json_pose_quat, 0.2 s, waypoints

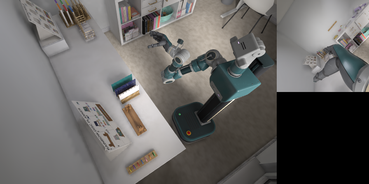R 437 -358 1245, 89 -45 -4, -45 -89 2, 96, tips 15 -12 123, 21 106 124, 4 106 125, -13 107 122, -28 104 102. Base. Camera 737 334 1990, -13 -44 -89, -95 32 -1
{"arm": {"position": [0.437, -0.358, 1.245], "rotation": [0.166, 0.704, -0.159, 0.672], "gripper": 0.096, "thumb": [0.015, -0.012, 0.123], "index": [0.021, 0.106, 0.124], "middle": [0.004, 0.106, 0.125], "ring": [-0.013, 0.107, 0.122], "little": [-0.028, 0.104, 0.102]}, "base": [0.000, 0.000, 0.000]}

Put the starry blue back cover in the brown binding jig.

{"arm": {"position": [0.441, -0.357, 1.244], "rotation": [0.167, 0.704, -0.158, 0.671]}, "base": [0.039, 0.008, 0.000]}
